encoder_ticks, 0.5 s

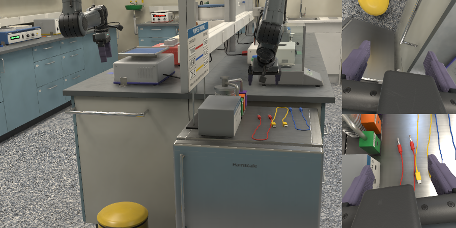R joints -32 75 -80 89 65 -1 73, 73 -509 191, 69 5 -73, 7 -100 0, 94. L joints -23 -4 0 121 4 -94 89, 317 225 256, 8 -7 -99, 99 8 7, 94. Torso joints 771. Base. Camera -1758 -480 562, 95 18 -27, 18 -98 -3
1685,2900,1137,3066,2788,2040,2877,94,1791,2000,2049,3429,2097,976,3055,94,771,0,0,2048

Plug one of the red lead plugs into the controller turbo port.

1685,2900,1137,3066,2788,2041,2877,94,1792,2002,2048,3429,2098,975,3057,94,771,3,-2,2072
